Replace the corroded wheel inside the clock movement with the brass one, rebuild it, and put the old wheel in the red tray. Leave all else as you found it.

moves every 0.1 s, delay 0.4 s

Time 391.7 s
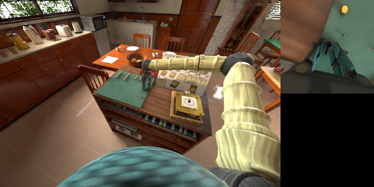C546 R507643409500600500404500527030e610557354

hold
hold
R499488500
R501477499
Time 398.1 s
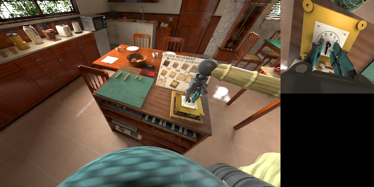C546 R580619358500600500404500528030e673566281

R468492511
R456505515
R451512517e474480549
R449512517e471483550
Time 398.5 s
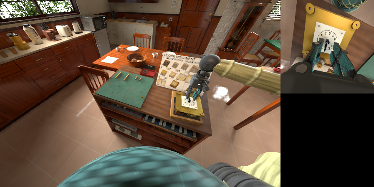C546 R579612359500600500404500528030e672563282

R449512516e469484548
R449512516e466486547
R449513517e463488546
R449512517e461490544
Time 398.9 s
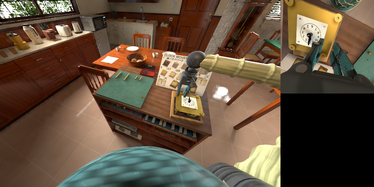C546 R562612364500600500404501528030e663554299

R449512517e460493542
R449512517e458495540
R449513517e456496538
R450512517e456498535
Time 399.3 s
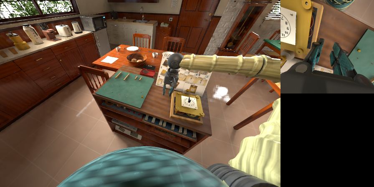C546 R540618371501600499404501527030e648548321

R455511516e460500530
R462510513e466502524
R471513510e472506519
R479517507e480508514
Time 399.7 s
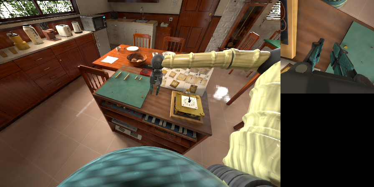C546 R518623379501600499404501527030e629544339

R488522504e489510509
R496521501e495510505
R499512500
hold
